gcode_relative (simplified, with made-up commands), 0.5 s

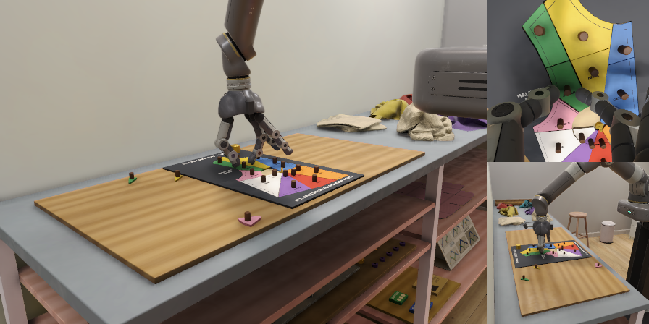R 678 48 44, -1 -4 -100, -22 -98 4, 22, tips 0 -24 176, 30 115 165, 0 21 178, -30 115 165. Base. Camera -153 670 315, 77 -58 -26, -60 -80 -3

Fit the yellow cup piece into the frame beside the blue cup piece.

G91 G1 X5.0 Y16.5 Z38.4 A0.0 B0.0 C0.0 S21.8
M100 (index) 0.0 0.0 0.8
M100 (ring) 0.0 7.5 -7.3
